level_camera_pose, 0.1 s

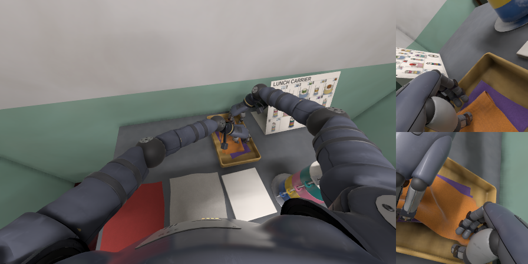R 235 617 516, 20 98 -1, -98 20 2, 17, tips 15 31 125, 21 62 125, 4 63 125, -12 63 121, -28 65 109. L 235 619 378, 25 96 11, -97 25 2, 17, tips 15 -31 124, 21 -63 126, 4 -63 125, -12 -63 122, -28 -65 109. Base. Head -9 54. Camera 656, 0 81 58, 100 0 0
R559654379520598499402520502017t500500500i500500500m500500500r500500500l500500500 L559655345525596511403525502017t500500500i500500500m500500500r500500500l500500500 B500500500 E500500

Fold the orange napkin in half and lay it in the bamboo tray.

R559650379520598499402520502022t500496500i500504500m500504500r500504500l500503500 L559651345525596511403525502021t500504500i500497500m500496500r500496500l501496500 E500499
